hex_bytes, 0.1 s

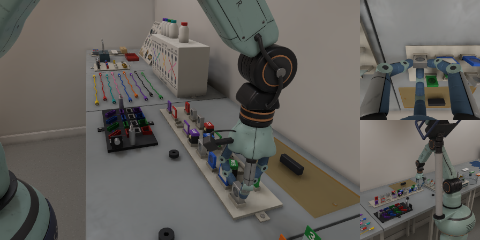R 144 338 397, -1 100 0, 19 0 98, 19, tips 0 -24 146, 21 13 146, -4 2 145. Base. Camera 393, 1 43 90, 100 -3 0

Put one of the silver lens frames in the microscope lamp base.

80D8057598018017E4F7F800800800800800800800800800800800800
